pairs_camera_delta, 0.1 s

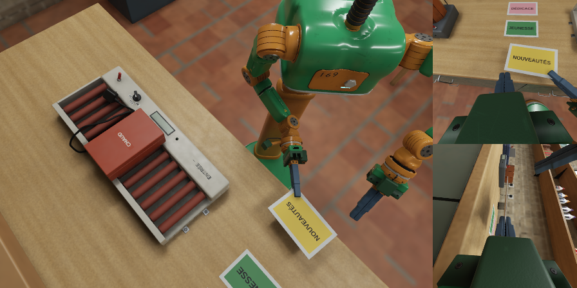R 234 144 871, 0 90 -43, 4 -43 -90, 1. L 361 182 773, -42 79 45, -79 -56 24, 0. Camera 892, 4 -43 -90

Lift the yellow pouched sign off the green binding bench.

R: position x=+37 y=+5 z=+23 rotation rx=+0.7 ry=-1.7 rz=-3.6 grip=-1 | L: position x=-6 y=+3 z=+8 rotation rx=+0.0 ry=+0.0 rz=+0.1 grip=+5
